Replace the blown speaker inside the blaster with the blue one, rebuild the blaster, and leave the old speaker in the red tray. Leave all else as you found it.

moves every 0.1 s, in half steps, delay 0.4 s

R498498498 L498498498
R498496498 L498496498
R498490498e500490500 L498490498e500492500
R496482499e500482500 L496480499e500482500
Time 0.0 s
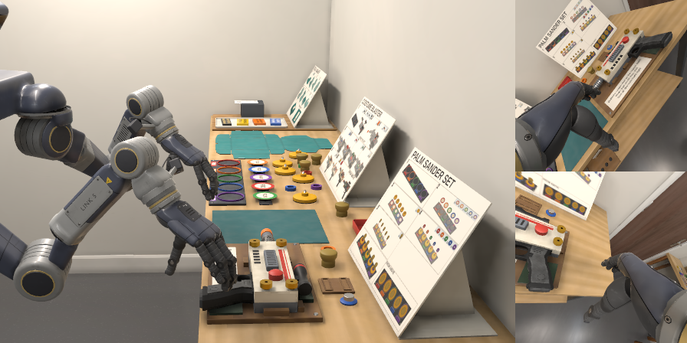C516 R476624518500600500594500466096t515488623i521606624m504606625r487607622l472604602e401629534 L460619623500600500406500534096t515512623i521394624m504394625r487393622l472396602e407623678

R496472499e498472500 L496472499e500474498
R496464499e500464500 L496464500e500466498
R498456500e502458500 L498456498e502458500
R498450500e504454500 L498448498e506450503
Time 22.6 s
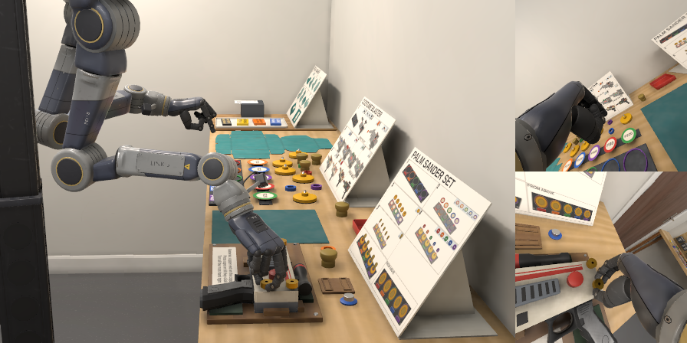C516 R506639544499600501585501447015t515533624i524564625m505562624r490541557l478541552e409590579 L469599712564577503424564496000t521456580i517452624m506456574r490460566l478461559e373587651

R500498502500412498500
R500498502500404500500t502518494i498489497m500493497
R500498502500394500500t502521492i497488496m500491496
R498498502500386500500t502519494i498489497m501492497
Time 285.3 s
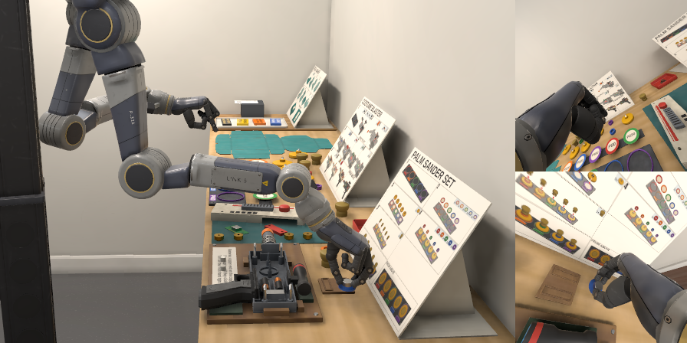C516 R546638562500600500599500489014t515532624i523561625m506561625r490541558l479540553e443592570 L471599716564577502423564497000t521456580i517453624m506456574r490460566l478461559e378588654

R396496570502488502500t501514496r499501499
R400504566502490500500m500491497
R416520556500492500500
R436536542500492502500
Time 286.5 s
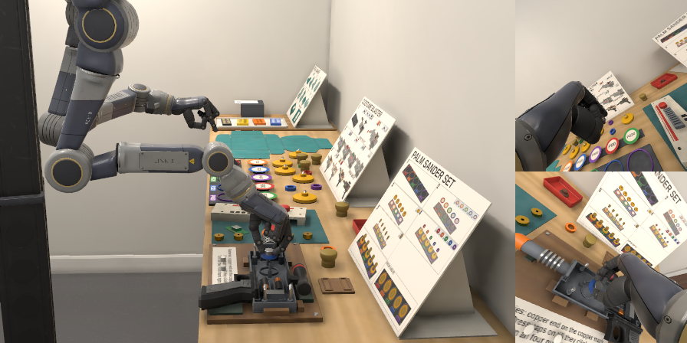C516 R509639587500600500600500504014t515531624i524560625m506561626r490543556l478542551e406590574 L471600716564577502423564497000t521456580i517453624m506456574r490460566l478461559e378588654

R498500500
hold
hold
hold
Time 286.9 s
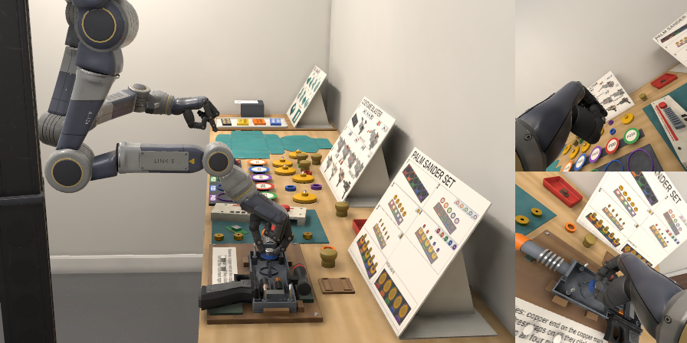C516 R509639587500600500600500504014t515532624i524560625m506561625r490543556l478542551e406590574 L471600716564577502423564497000t521456580i517453624m506456574r490460566l478461559e378588654

R498512500
R498526498
R498532498500498498500
R498530498
R498522500
R498514500
R498508500
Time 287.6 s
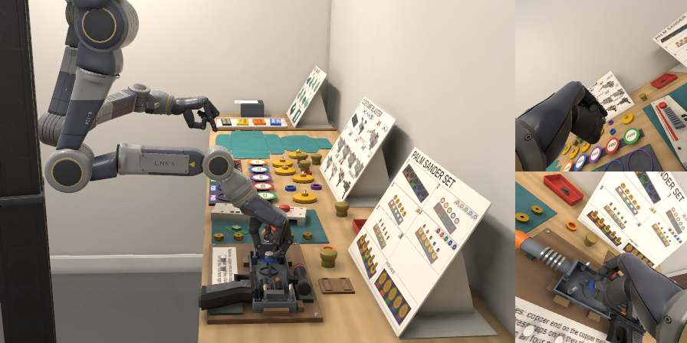C516 R509644587500600500600500505014t515532624i524560625m506561625r490543556l478542551e406590574 L471600716564577502423564497000t521456580i517453624m506456574r490460566l478461559e378588654

R498508498
hold
hold
Rt501511497
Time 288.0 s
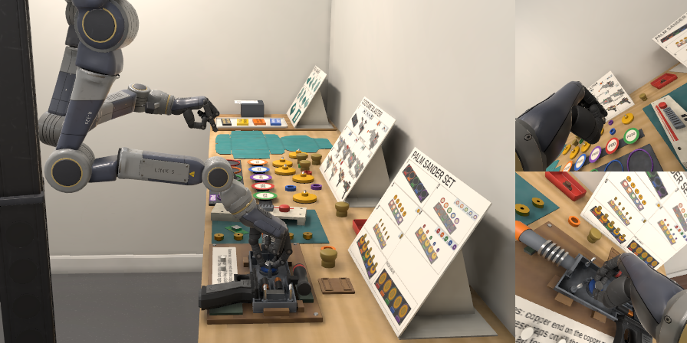C516 R509648587500600500600500505014t515532624i524560625m506561625r490543556l478542551e406590574 L471599716564577502423564497000t521456580i517453624m506456574r490460566l478461559e378588654

R498500500
hold
hold
Rt501509497i499497499m500495498
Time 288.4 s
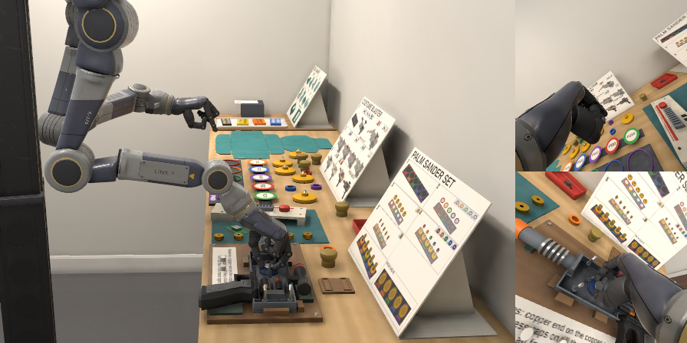C516 R509648587500600500600500505014t515531624i524560625m506561625r490543556l478542551e406590574 L470599716564577502423564497000t521456580i517453624m506456574r490460566l478461559e378588654

Rt500503499i500499499m500498499
Rt500499500i500501500m500501500
Rt500498500i500502500m500502500
Rt500497500i500504500m500504500
Rt500496500i500505500m500504500
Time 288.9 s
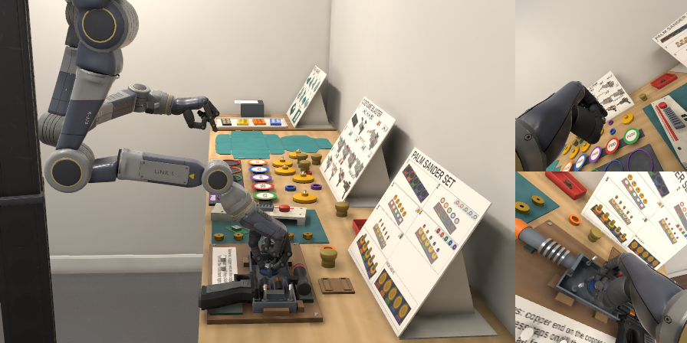C516 R508648587500600500600500505015t515531624i524560625m506561625r490543556l478542551e406590574 L470599716564577502423564497000t521456580i517453624m506456574r490460566l478461559e378588654

Rt500494500i500508500m500507500r500499502l500498504
Rr500498506l500499503
Rr500499504l501498506
Rm500504500
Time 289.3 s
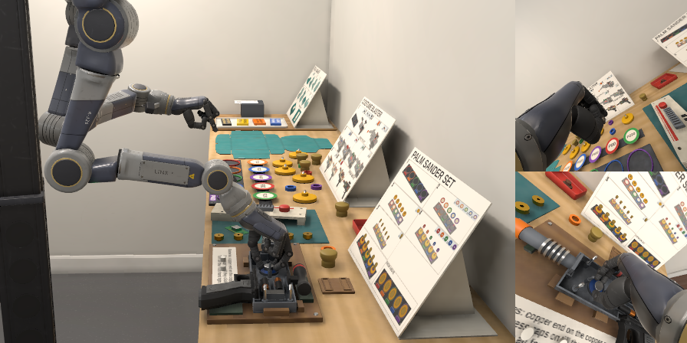C516 R508649587500600500600500505023t515527624i524565625m506565625r490543556l478542551e406590574 L471599716564577502423564497000t521456580i517453624m506456574r490460566l478461559e378588654

Rm500504501r500498503l500500503
R500492498m500505501r500498504l500500502
R500484498
R498478500
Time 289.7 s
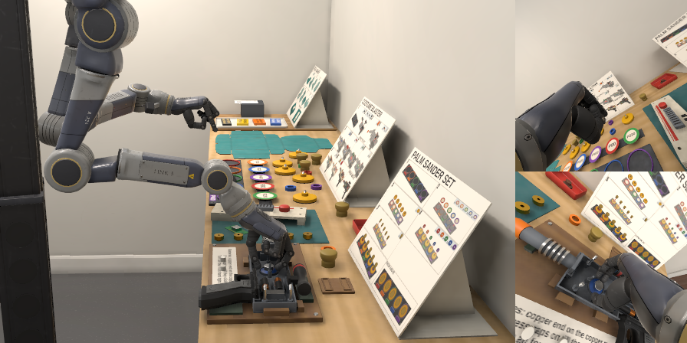C516 R508648587500600500600500505031t515523624i524570625m506568624r490541561l479539557e405590574 L470599716564577502423564497000t521456580i517453624m506456574r490460566l478461559e378588654

R498472500m500499500r500501501l501500501
R498460500m500498500r500501501
R498450500r500501501
R498458500
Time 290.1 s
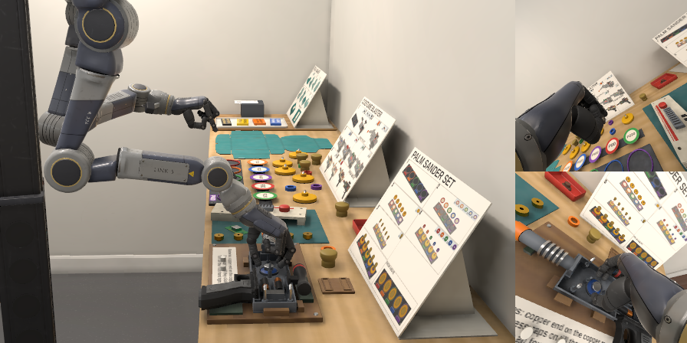C516 R509646587500600500600500505033t515523624i524570625m506572625r490539565l478539558e405590574 L471600716564577502423564497000t521456580i517453624m506456574r490460566l478461559e378588654

R498472498
R498486498
hold
hold
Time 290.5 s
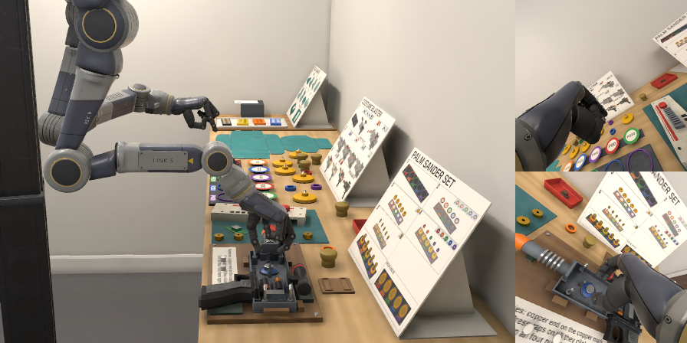C516 R508636587500600500600500505032t515523624i524570625m506571625r490540566l479539559e405590574 L470599716564577502423564497000t521456580i517453624m506456574r490460566l478461559e378588654

hold
Rt500497501i499506502m500496498
Rt500486502i497517503m499483486
Rt500474501i494528501m499474467
Rt500470498i493529497m500480461
Rt501477497i494519496m501490468
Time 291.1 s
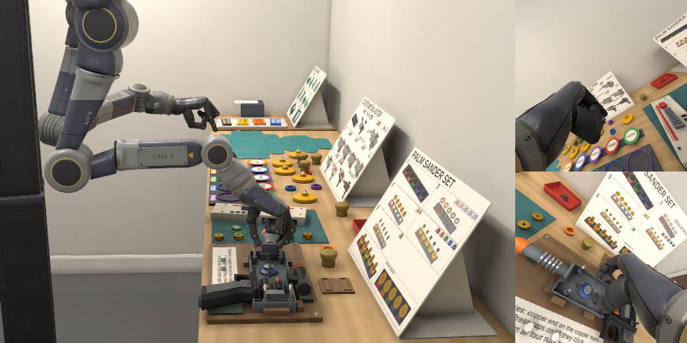C516 R508635587500600500600500505034t515521625i524573626m506568624r490540566l479539559e405590574 L471599716564577502423564497000t521456580i517453624m506456574r490460566l478461559e378588654

Rt500488497m501498480
hold
Rm500500495
Rt500499500
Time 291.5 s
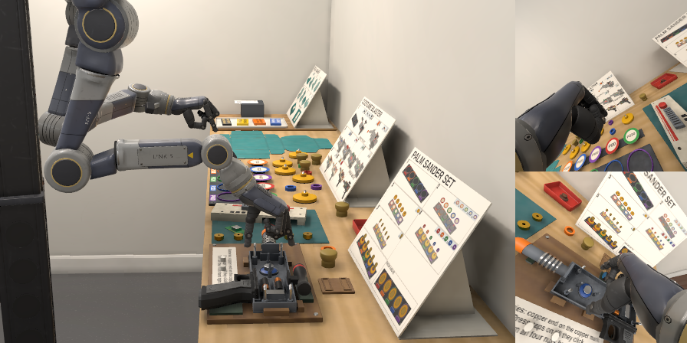C516 R508635587500600500600500505069t515490624i516604624m506544582r490540566l479539559e405590574 L471599716564577502423564497000t521456580i517453624m506456574r490460566l478461559e378588654

R498494500
R498484500t500502501i499499500
R500482510t500515502i499491502
R502488526500498500500t500512501i500489501
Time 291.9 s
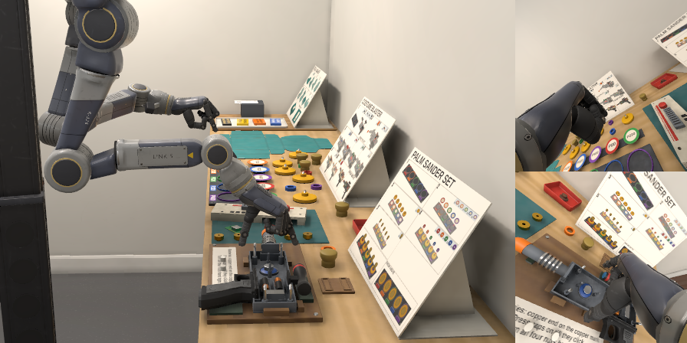C516 R508635587500600500600500505072t515488623i516605624m506544575r490540566l479539559e405590574 L471599716564577502423564497000t521456580i517453624m506456574r490460566l478461559e378588654

R504494556500492500500t500511500i500485497
R506498588500484500500t500507497i500489494
R506500608500478500500t500510491i500487484
R508498616500474500500t501513483i501489485
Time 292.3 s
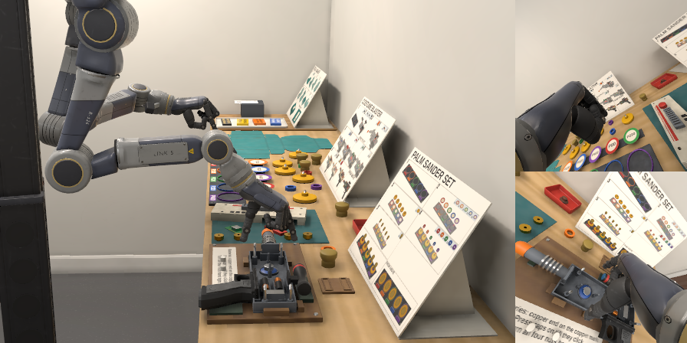C516 R509632591500600500600500506055t515500625i515595625m506544575r490540566l479539559e407590573 L470599716564577502423564497000t521456580i517453624m506456574r490460566l478461559e378588654

R508498618500472500500t501510485i502490489
R508500618500470500500t501511490i502492496
R506502618502468500500t500505496i500496499
R506504616502468500500i500496500
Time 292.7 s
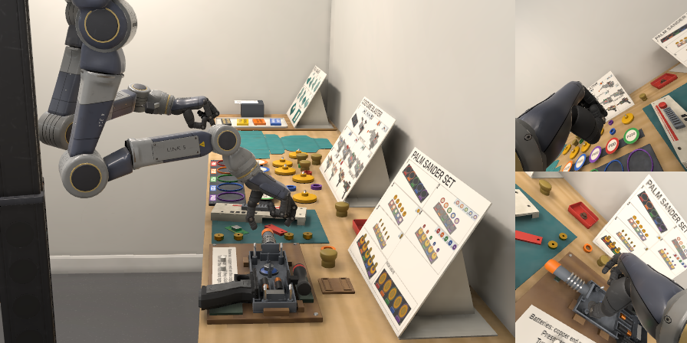C516 R511632612500600500598500521036t516511617i515579611m506544575r490540566l479539559e416592571 L470599716564577502423564497000t521456580i517453624m506456574r490460566l478461559e378588654

R506518612502470500500t500503499e588492516
R506538606502472500500t500501500i500499500
R506556582502476500500t500502500i500497499m500500499
R502568554502482500500t500502500i500500501m500499500
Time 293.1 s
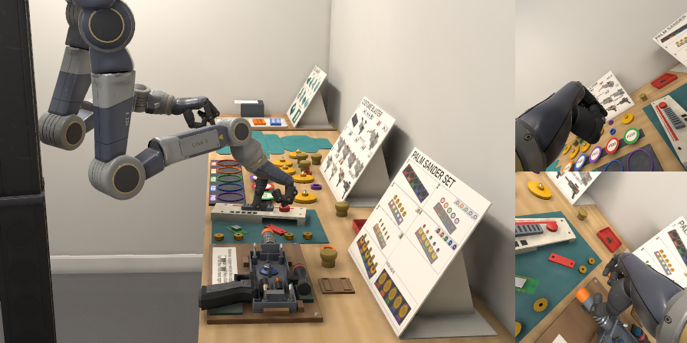C516 R513633638500600499590500543023t516520606i517572607m506544575r490540566l479539559e434593572 L471600716564577502423564497000t521456580i517453624m506456574r490460566l478461559e378588654

R502562526502488498500i500497499m500500499
R500544508i500501500m500500501
R498522500502498500500i500501500
R496508498502498500500
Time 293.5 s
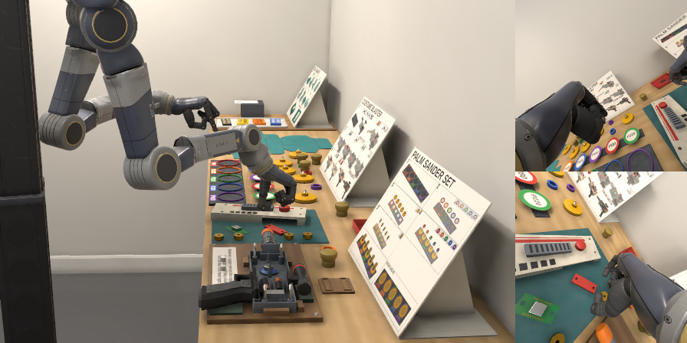C516 R514646657500600499581501559019t516522606i517570608m506543574r490540566l479539559e449590577 L471600716564577502423564497000t521456580i517453624m506456574r490460566l478461559e378588654

hold
hold
R500498498m500500499
hold
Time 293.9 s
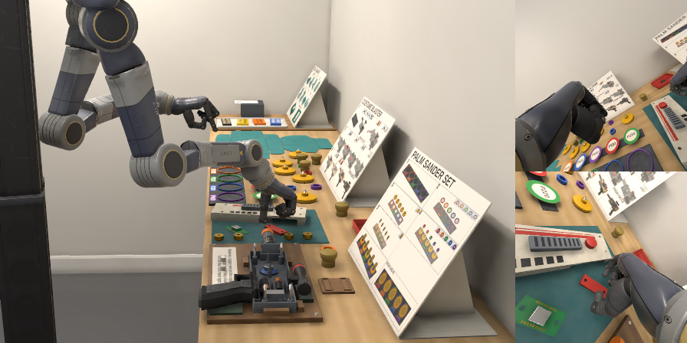C516 R514651658500600500579500561019t516523606i517571608m506544575r490540566l479539559e450590577 L470599716564577502423564497000t521456580i517453624m506456574r490460566l478461559e378588653

hold
R498500498
R500508498500502500500
R500516498
R502518500500502500500
R502520500500504500500
R500520500
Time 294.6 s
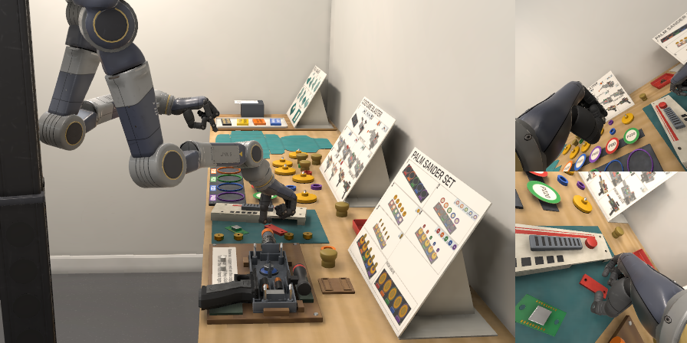C516 R515651658500600500579500561019t516523606i517571608m506544574r490540566l479539559e450590577 L470600716564577502423564497000t521456580i517453624m506456574r490460566l478461559e378588654

R500520498
hold
R498502498
hold
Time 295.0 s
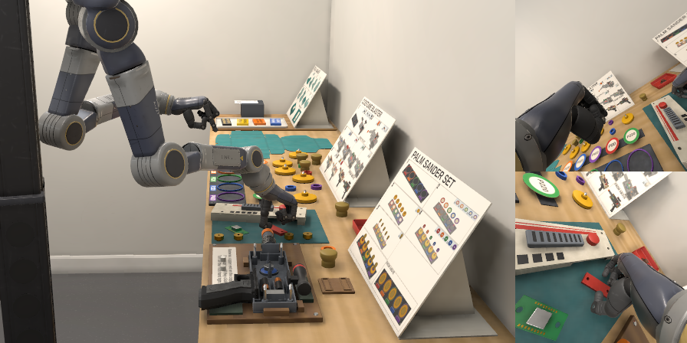C516 R515656658500600500581500559019t516523606i517571608m506544574r490540566l479539559e451590579 L471600716564577502423564497000t521456580i517453624m506456574r490460566l478461559e378588654

Rt501504500i500495500
hold
Rt501504500i501495500
Ri501495500
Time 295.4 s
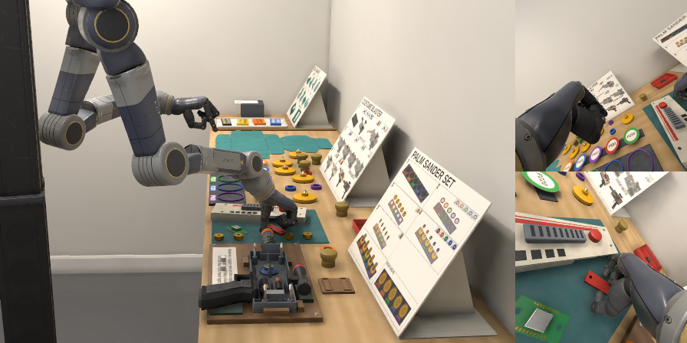C516 R515658658500600500581500559019t516523606i517571608m506544574r490540566l479539559e451590579 L470599716564577502423564497000t521456580i517453624m506456574r490460566l478461559e378588654

Rt500502500
hold
Rt500499500i500499500
Rt500501499i500497498m500500499r500500499l500500499
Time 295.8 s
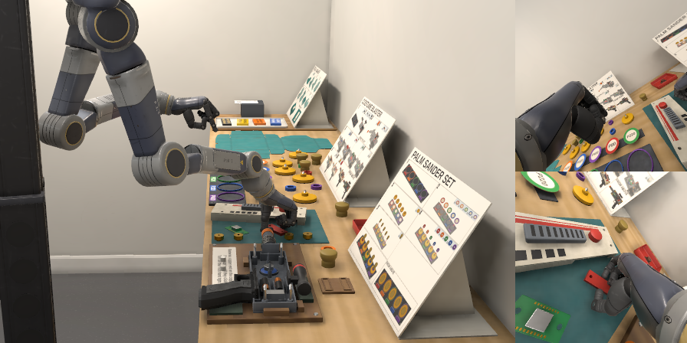C516 R515658658500600500581500559012t517527606i518566608m506544574r490540566l479539559e451590579 L470600716564577502423564497000t521456580i517453624m506456574r490460566l478461559e378588654

Rt501504498i501495497m500500497r500500497l500500497
Ri501495497
R500492500t501506498i501494498m500500497r500500497
R500480500m500500497r500500497l501501498
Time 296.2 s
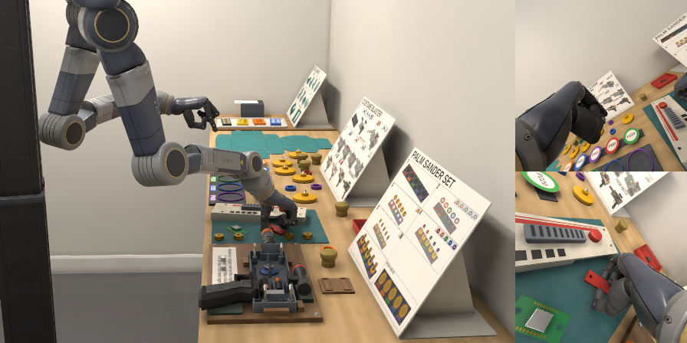C516 R515658658500600500581500559012t517527606i518564608m506544574r490540566l479539559e451590579 L470600716564577502423564497000t521456580i517453624m506456574r490460566l478461559e378588654

R498458490502504500500t500505498i501493498m500500497l501501498
R496434478500510500500m500500497r500500497l501501498
R494426454500516500500m500500497r500501497l500500498
R492434426500520500500
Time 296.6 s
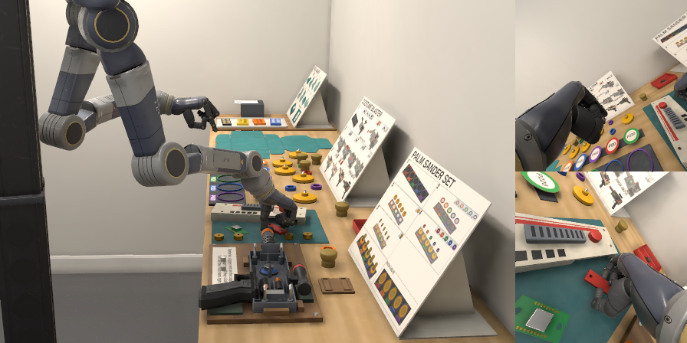C516 R515656658500600500581500559010t518529606i518564607m506544570r490540562l479540556e451590579 L471600716564577502423564497000t521456580i517453624m506456574r490460566l478461559e378588654

R490454402500522500500m500500497r500501497l500500498
R490474390500524500500
R490490386498526500500
R490498386498528502500m500501498r500501499l500501499
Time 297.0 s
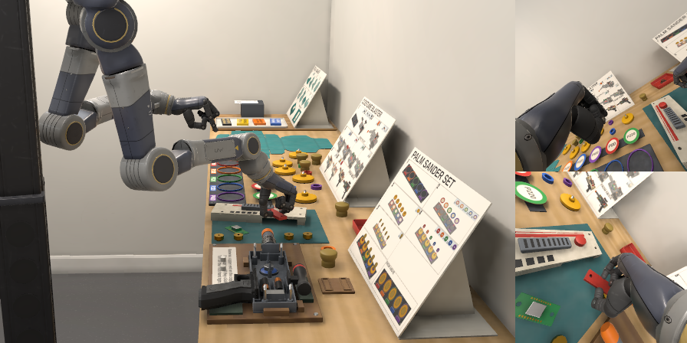C516 R514642648500600500587499550010t518529606i518564608m506544566r490541559l479540553e442592574 L470600716564577502423564497000t521456580i517453624m506456574r490460566l478461559e378588654

R490500386500528502500
R490500386500528500500
R488500386498526500500t499504498r499501499
R488500388498524500500
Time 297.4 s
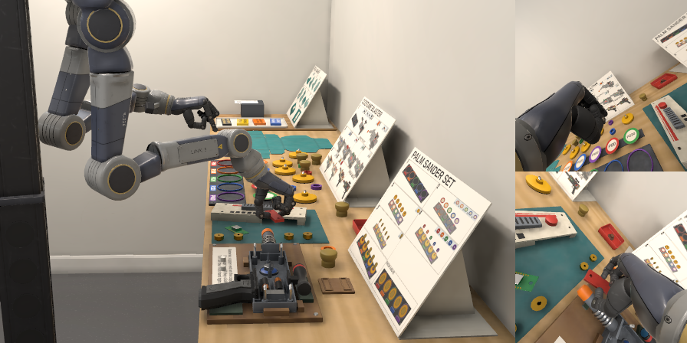C516 R512638624500600501595500532010t518529606i518564608m506544564r490541557l478541552e423593571 L470599716564577502423564497000t521456580i517453624m506456574r490460566l478461559e378588654

R490508398498520500500
R492518416498514500500
R494524442500510500500
R496526472500506500500
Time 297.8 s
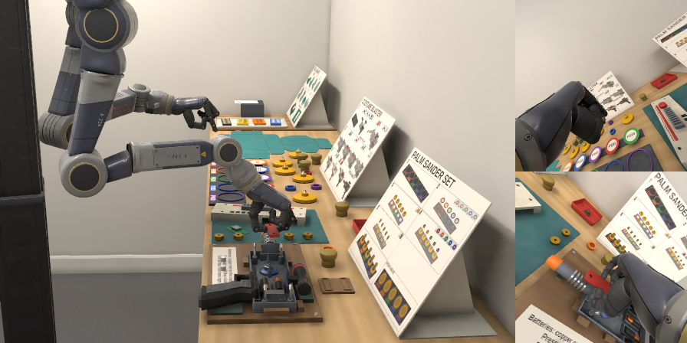C516 R510638600500600501599500513010t518529606i518564608m506545563r490542556l478542551e410591573 L470600716564577502423564497000t521456580i517453624m506456574r490460566l478461559e378588654

R498518490
R498508498
hold
hold
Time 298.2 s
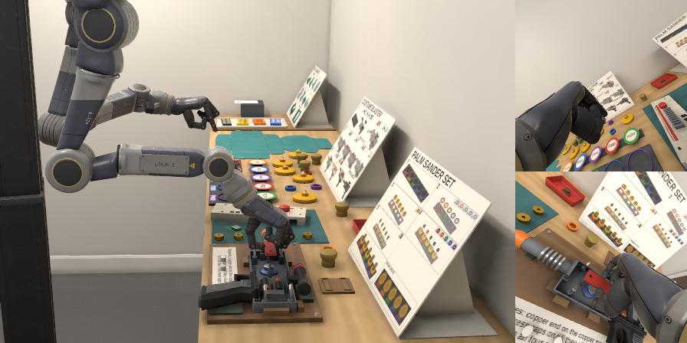C516 R509643587500600500600500505010t518529606i518564608m506545563r490543556l478542551e406590575 L471599716564577502423564497000t521456580i517453624m506456574r490460566l478461559e378588654

hold
hold
hold
hold
hold
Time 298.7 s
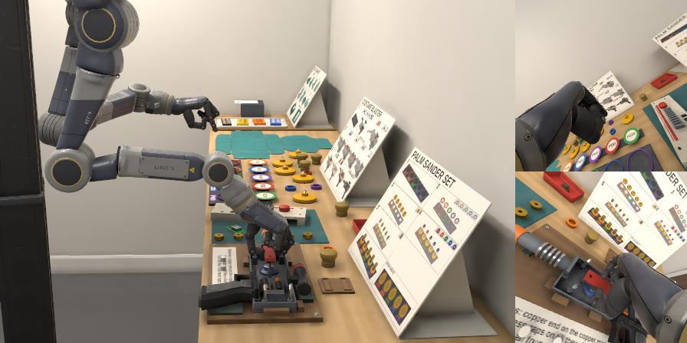C516 R509644586500600500600500505010t518529606i518564608m506545563r490543556l478542551e406590575 L471600716564577502423564497000t521456580i517453624m506456574r490460566l478461559e378588654

hold
R498504496502500498500
R498506496
R498506496
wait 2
R498498500
hold
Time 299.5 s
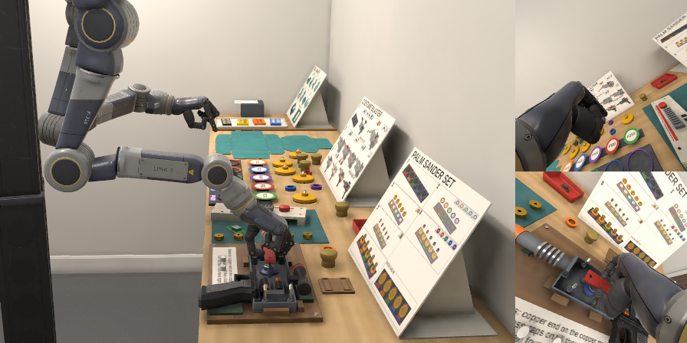C516 R509645586501600501600499505010t518529606i518564608m506545563r490543556l478542551e405590575 L470599716564577502423564497000t521456580i517453624m506456574r490460566l478461559e378588654

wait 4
R498500500
R498502502500502502500
R498504502
R498504500
R498504498
R498506498
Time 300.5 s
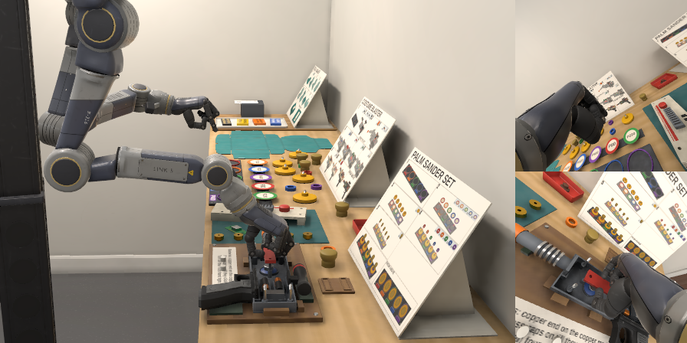C516 R509646586500600501600500504010t518529606i518564608m506545563r490543556l478542551e405590575 L471599716564577502423564497000t521456580i517453624m506456574r490460566l478461559e378588654

R500510498
R500512500
R498514500
R498514500
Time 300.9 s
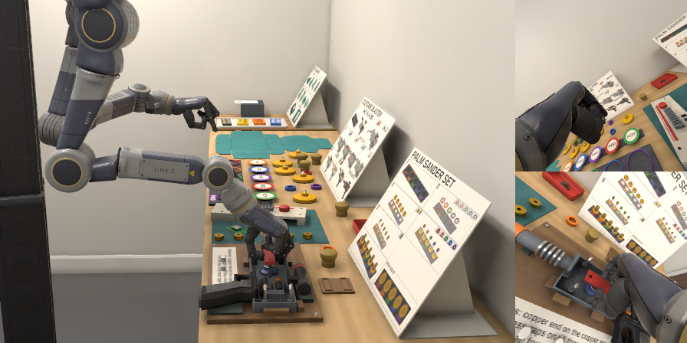C516 R509647586500600501600500504010t517529606i518564608m506545563r490543556l478542551e406590575 L471600716564577502423564497000t521456580i517453624m506456574r490460566l478461559e378588654

hold
R498502498
hold
hold
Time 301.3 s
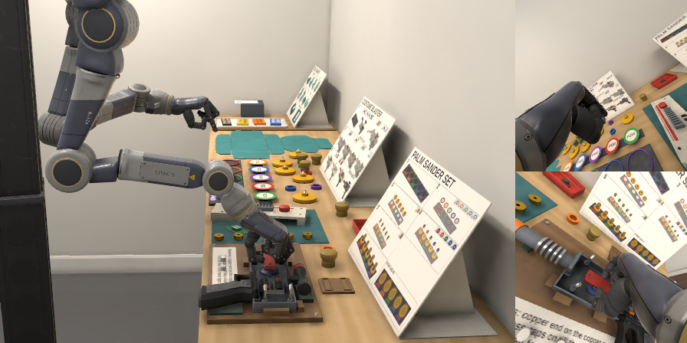C516 R509650586500600501600500504010t517529606i518564608m506545563r490543556l478542551e406590575 L471600716564577502423564497000t521456580i517453624m506456574r490460566l478461559e378588654

Rt500503498i501494497
Rt500501499i500498499
Rt500499500i500501500
Rt500497500i500502500
Rt500496500i500503500
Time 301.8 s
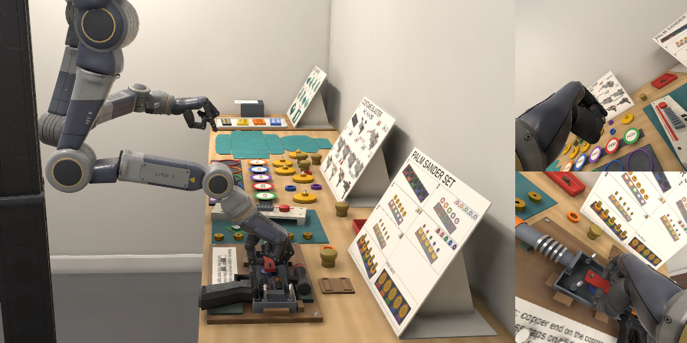C516 R509650586500600501600500504010t517529606i518564608m506545563r490543556l478542551e406590575 L470599716564577502423564497000t521456580i517453624m506456574r490460566l478461559e378588654

Rt499495500i499504500
Rt499494500i499507500m500499505r500500503l500499501
Rt499496500m500498507r500499504l501498505
Rm500498508r500498507l500499504
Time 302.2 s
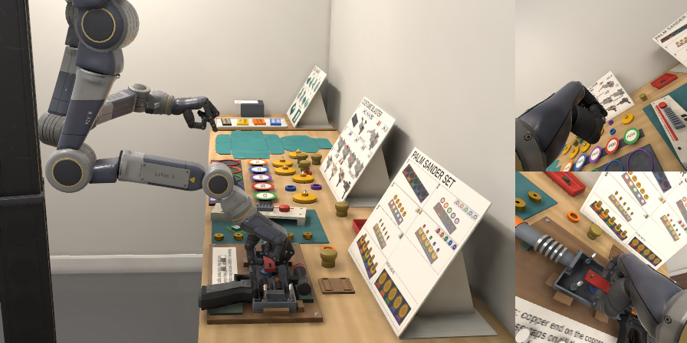C516 R509650586500600501600500504015t517526606i518567608m506545563r490543556l478542551e406590575 L471600716564577502423564497000t521456580i517453624m506456574r490460566l478461559e378588654

Rm500500506r500499504l500499503
R498498500m500501505r500500504l500500502
R498490500r500500502
R498480500t501504500i500495499r500499504l501499504
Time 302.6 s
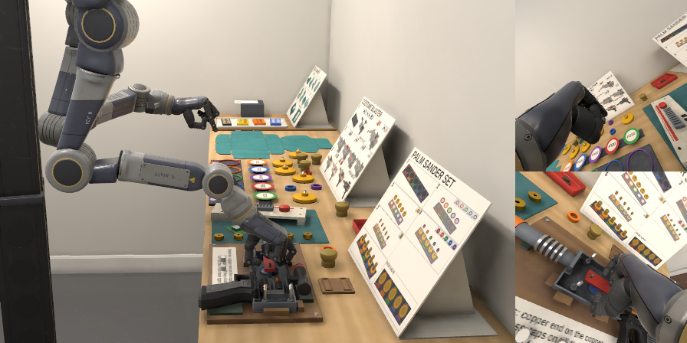C516 R509650586500600501600500504022t516521606i517573608m506543569r490541560l478540555e406590575 L471599716564577502423564497000t521456580i517453624m506456574r490460566l478461559e378588654

R498470500502498500500t501505500
R496462508500496500500i501495500
R490452532500490500500i500496500
R482448560500486500500i500497500
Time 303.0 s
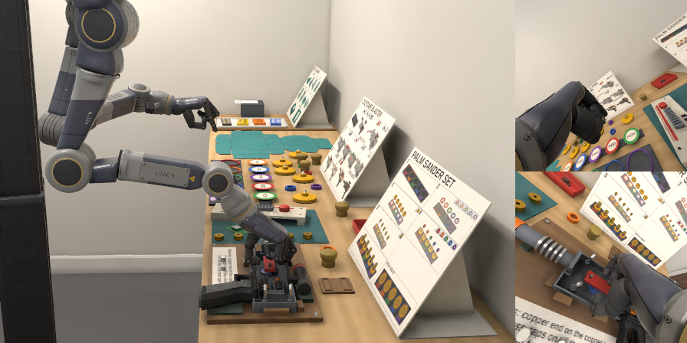C516 R509648586500600501600500504021t517522606i517572608m506544574r490541564l478540557e406590575 L471599716564577502423564497000t521456580i517453624m506456574r490460566l478461559e378588654

R474462586500482500500t500501500
R468482602500478500500t499498500e502500492
R468494610500474500500t500501499i501496499m500500499r500500499l500501499
R468500608500474500500t500501500i500499500m500500501l500501500
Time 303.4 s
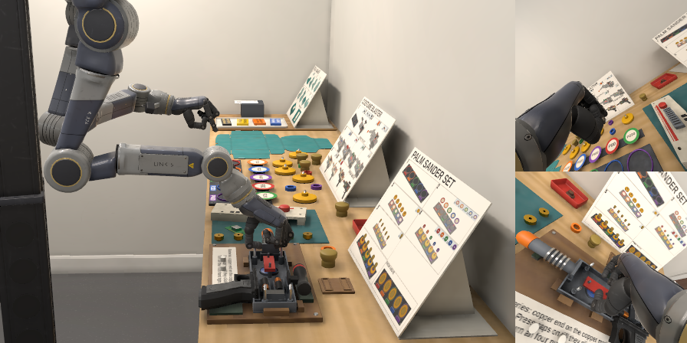C516 R506638596500600501599500512014t517526606i517566608m506544574r490540566l479539560e405590574 L471599716564577502423564497000t521456580i517453624m506456574r490460566l478461559e378588654

R468500608500472500500t500503499i500498499m500500499l500500499
R468498608500472500500t500501501i499502501m500500501r500500501l501500501
R468498610502472500500r500500501
R468502608502474500500
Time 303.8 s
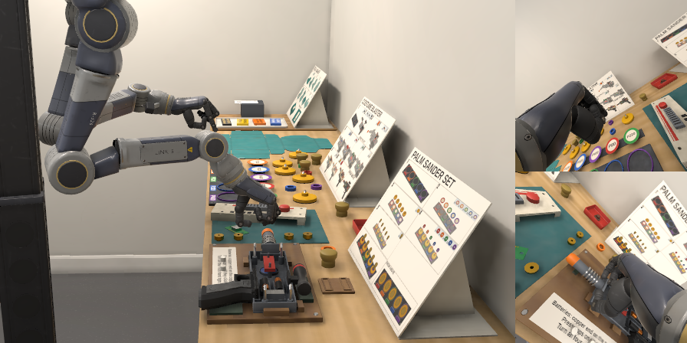C516 R500636617500600500596500529012t517527606i518564607m506543574r490540566l478539559e407590571 L470600716564577502423564497000t521456580i517453624m506456574r490460566l478461559e378588654

R468512606500476500500
R470526598500478500500
R478544574502482500500
R486554546502488500500
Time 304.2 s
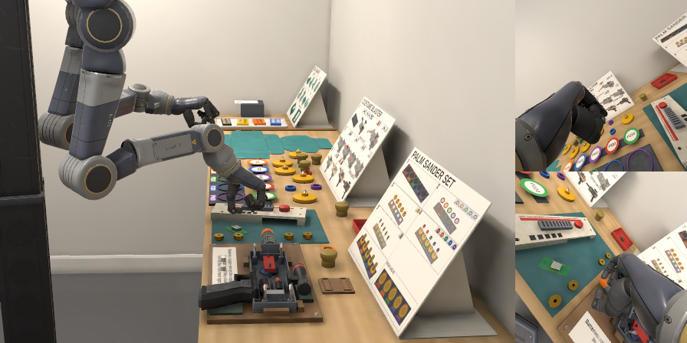C516 R493637644500600500587500550012t517528607i517566608m506543574r490540567l479539560e420593569 L470599716564577502423564497000t521456580i517453624m506456574r490460566l478461559e378588654

R492546520502492500500
R496530504
R498514500
hold
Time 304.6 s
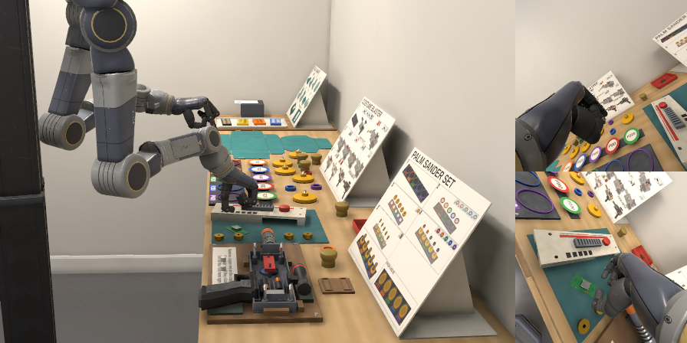C516 R489647658500600499580501560012t517528607i517566608m506543574r490540567l479539560e433593571 L471600716564577502423564497000t521456580i517453624m506456574r490460566l478461559e378588654

hold
hold
hold
hold
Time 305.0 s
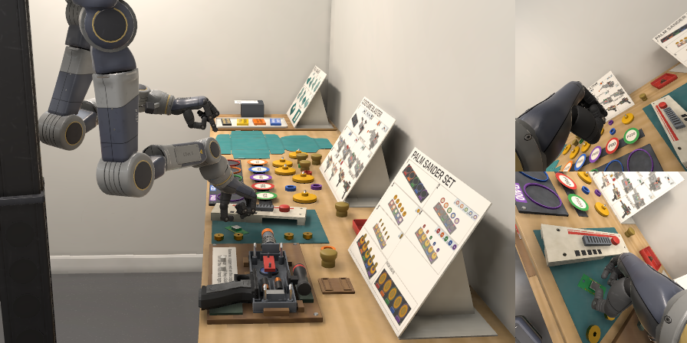C516 R489650659500600500580500561012t517528607i517566608m506543574r490540567l479539560e434593571 L470600716564577502423564497000t521456580i517453624m506456574r490460566l478461559e378588654

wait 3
R500508498
R500518498
R500520498
R500520498
R500520498
R498520500t501504500i501495500
